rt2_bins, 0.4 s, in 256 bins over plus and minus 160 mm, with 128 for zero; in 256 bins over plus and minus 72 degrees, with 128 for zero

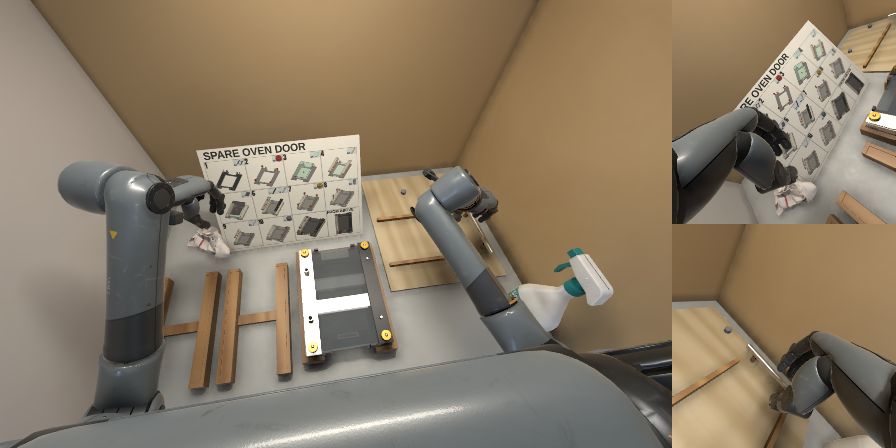R 491 -425 96, 3 -14 -99, 26 -95 14, 33, tips 17 22 124, 26 71 125, 6 71 125, -15 72 121. L 501 219 198, 0 0 -100, -90 43 0, 25, tips 17 -26 123, 25 -68 124, 6 -68 124, -13 -41 67. Base. Camera 121 -10 658, 57 -8 -82, -14 -99 0

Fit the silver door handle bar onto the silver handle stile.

0 138 72 120 126 126 104 169 128 128 128 128 128 128 128 128 128 128 128 128 128 128 128 128 128 128 186 128 128 128 128 128 128 128 128 128 128 128 128 128 128 128
